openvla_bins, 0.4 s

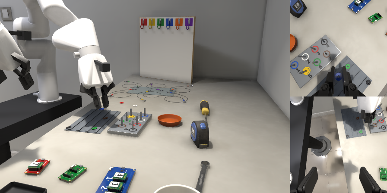R -345 -42 670, 12 75 65, 92 16 -35, 89. L -144 14 832, 26 95 -15, -84 15 -52, 17. Camera 336, 0 -96 -28

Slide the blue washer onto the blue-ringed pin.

128 128 128 128 128 128 255 191 120 156 128 109 123 44
